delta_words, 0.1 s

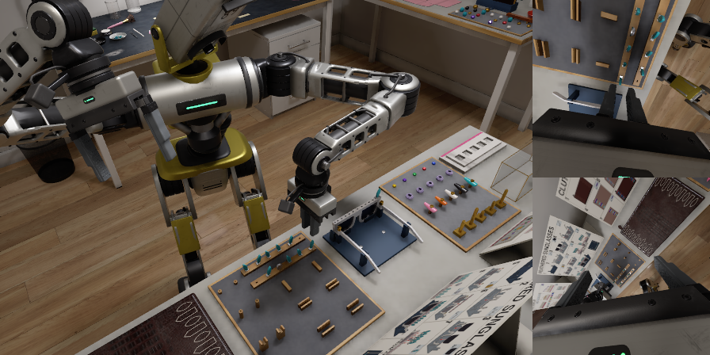R -217 366 459, 31 90 -32, -94 34 6, 110. L 66 699 612, 0 100 0, -58 0 82, 19. Base. Camera 799, -3 66 75, 100 5 0

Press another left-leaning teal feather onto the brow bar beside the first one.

R right 0 L down 27 tipaway 0 B500500500
